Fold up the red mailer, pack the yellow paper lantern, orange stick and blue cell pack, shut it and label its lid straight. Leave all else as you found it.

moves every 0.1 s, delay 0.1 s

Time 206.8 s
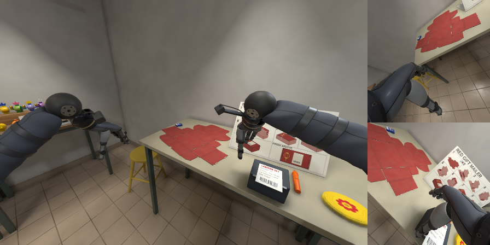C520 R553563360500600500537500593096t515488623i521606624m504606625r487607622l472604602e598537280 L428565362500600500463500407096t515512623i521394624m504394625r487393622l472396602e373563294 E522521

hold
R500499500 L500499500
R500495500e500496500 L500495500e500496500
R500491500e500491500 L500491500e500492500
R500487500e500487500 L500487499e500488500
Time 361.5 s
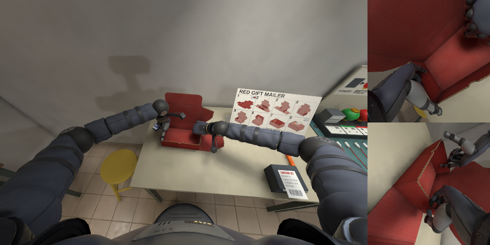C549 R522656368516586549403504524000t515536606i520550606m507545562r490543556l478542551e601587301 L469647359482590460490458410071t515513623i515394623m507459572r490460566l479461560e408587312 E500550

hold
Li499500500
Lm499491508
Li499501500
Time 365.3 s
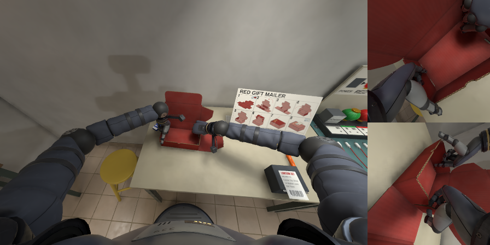C549 R522655367516586549403504524000t515536606i520550606m507545561r490543556l478542551e601586300 L469651356483588455489453413073t515513623i515394624m505454577r490461565l479461560e409589310 E500550

hold
Lm508508488
hold
Lr497495507
Lm509507489
hold
Lr497494507
Lm509506489
hold
Lr498494508
hold
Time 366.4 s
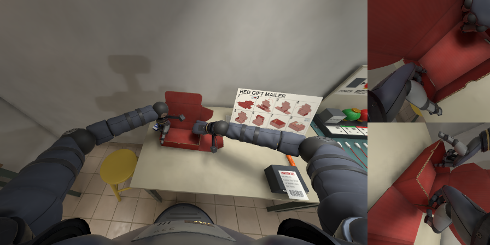C549 R522655367516586549403504524000t515536606i520550606m507545561r490543556l478542551e601586300 L469651356483587455489453413072t515513623i515394624m506457574r490460566l479461560e409589310 E500550

hold
Lr498493508
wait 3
Lr497494507
hold
Lm508504492
L495508499r497494508
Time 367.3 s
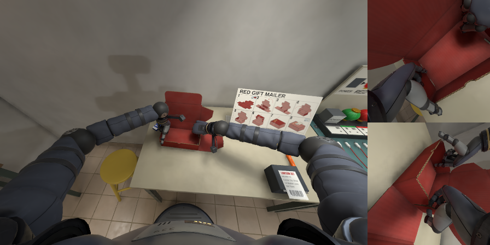C549 R522655367516586549403504524000t515536606i520550606m507545561r490543556l478542551e601586300 L469651356483587455489453413072t515513623i515394624m506458573r490459566l479461560e409589310 E500550

hold
Lm508504493
hold
hold
Lm508503494r497495507
hold
hold
Lm507503495
hold
hold
Lm507503495
Lm507503496
hold
hold
hold
Lm507502496
hold
Lr497496506
hold
hold
Lm507502497r497496505
hold
Lm506502497
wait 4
R499501502500500500500 Lm506502497r497497504
hold
R500502502t505521486i504485488
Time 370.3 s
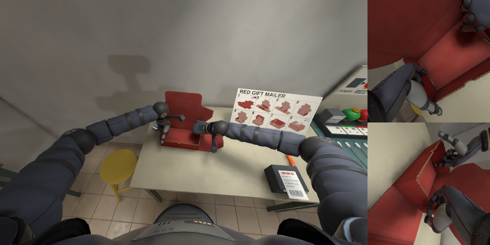C549 R522655367515586549403504524000t515536606i520550606m507545562r490543556l478542551e601586300 L469651356483587455489452413072t515513623i515394624m506457574r490459567l479461560e409589310 E500550

hold
R499501502 Lm506502498
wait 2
R500501502500500500500
hold
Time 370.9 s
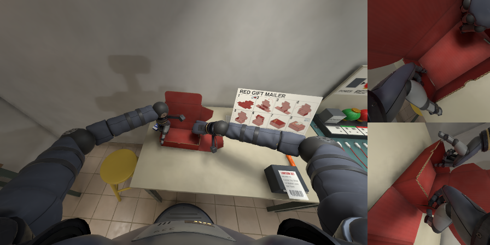C549 R521655367515586549403504524000t515536606i519550606m507545562r490543556l478542551e601586300 L469651356483587455489453413072t515513623i515394624m506457574r490459566l479461560e409589310 E500550

Rt503512493i502491494 Lr497498504
Rt500501499i500499499 Lm506501498
Rt500499500i500501500
Rt500497500i500503500
Rt500496500i499504500
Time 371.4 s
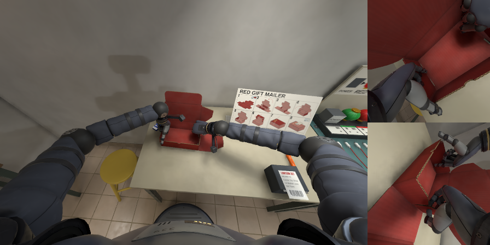C549 R522655367515586549403504524000t515535607i519551606m507545562r490543556l478542551e601586300 L469651356483587455489452413072t515513623i515394624m506457574r490460567l479461560e409589310 E500550

Rt501494500i499510501m500500502r500499502l500499501
Rt501491501i498513501m500499506r500497503l500498504
Rt502496500m500497507r500498506l501497504 Lr496498503
Rm500498508r500499505l501499505
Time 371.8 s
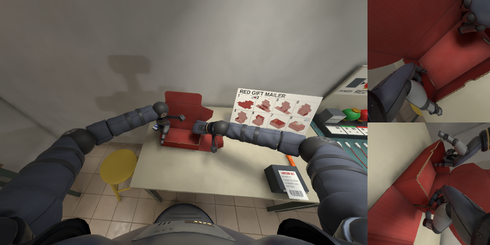C549 R522655368516586549403504524009t516528607i518560607m507545564r490542558l478541552e601586300 L469651356483587455489452413072t515513623i515394624m506457574r490460567l479461560e409589310 E500550

Rm500500506 Lm506500498
R499497501r500500502l500500503
R500487500m500501502r500500502
R500479499t499493500i499508500l500500502
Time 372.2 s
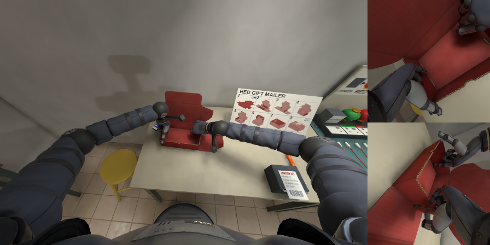C549 R521655367515586549403504524013t517527607i517566607m507543573r490541563l479539557e601586300 L469651356483587455489452413072t515513623i515394624m506457574r490460566l479461560e409589310 E500550

R496478495t498487504i497516506r500500502
R491482494496501501500t498484512i498522517m500500501
R487489496491501502500t499481516i499518516
R484495497487501504500t501486513r500500501 Lm506501499
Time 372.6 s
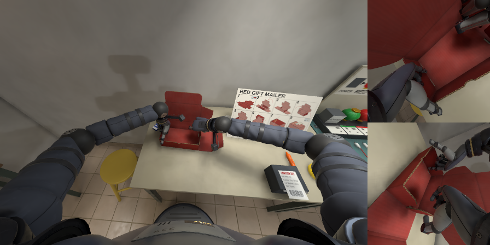C549 R520645365515587547403504524032t515516612i515582616m507544574r490541565l478539559e603582300 L469651356483587455489453413072t515513623i515394624m506456574r490460566l479461560e409589310 E500550

R483498498484502505500t501493506i500503502
R482499499483502505500 Lr497497503
R482500499484501506500t500499500 Lm506501499
R482501499484501506500
